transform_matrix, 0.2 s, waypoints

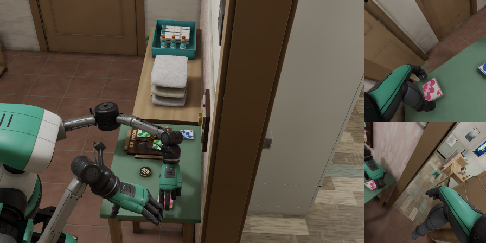R 535 -254 284, 0 0 -100, 100 0 0, 96, tips 15 -12 123, 21 106 124, 4 106 125, -13 107 122, -28 104 102. L 624 -9 34, 0 -2 -100, 9 100 -2, 69, tips 15 -5 125, 24 -88 126, 6 -88 125, -10 -40 66, -22 -39 60. Base. Camera 590 -869 1138, 7 75 -65, 100 -6 3
right matrix: 0.000 1.000 -0.001 0.535 1.000 0.000 0.001 -0.254 0.001 -0.001 -1.000 0.284; gripper: 0.096; thumb: 0.015 -0.012 0.123; index: 0.021 0.106 0.124; middle: 0.004 0.106 0.125; ring: -0.013 0.107 0.122; little: -0.028 0.104 0.102
left matrix: -0.996 0.092 0.005 0.624 0.092 0.996 -0.018 -0.009 -0.006 -0.018 -1.000 0.034; gripper: 0.069; thumb: 0.015 -0.005 0.125; index: 0.024 -0.088 0.126; middle: 0.006 -0.088 0.125; ring: -0.010 -0.040 0.066; little: -0.022 -0.039 0.060
base: 0.000 0.000 0.000

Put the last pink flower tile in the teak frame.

right matrix: 0.000 1.000 -0.001 0.535 1.000 0.000 0.000 -0.253 0.000 -0.001 -1.000 0.284
left matrix: -0.995 0.099 0.003 0.621 0.099 0.995 -0.019 -0.006 -0.005 -0.018 -1.000 0.031; middle: 0.006 -0.089 0.125; little: -0.021 -0.039 0.060
